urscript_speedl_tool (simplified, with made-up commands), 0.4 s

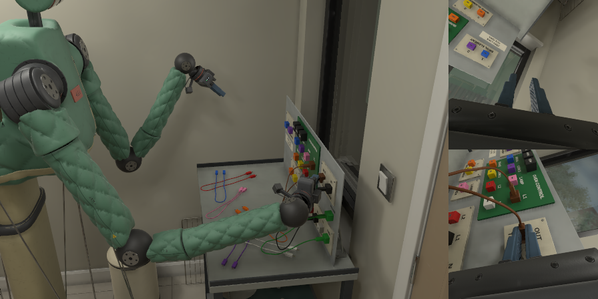R 284 728 1262, 46 -1 89, 0 -100 -1, 9. L -27 616 1843, 71 69 16, -40 20 90, 24. Base. Camera 983, -1 44 90, 100 2 0

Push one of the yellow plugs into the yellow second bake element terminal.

right: speedl(in_tool([0.001, 0.001, 0.000, 0.00, 0.00, -0.01]), a=5)
right: rq_move(203)
left: speedl(in_tool([0.000, 0.000, -0.001, 0.00, 0.00, 0.00]), a=5)
left: rq_move(198)
set_base([0.000, 0.000, 0.000])
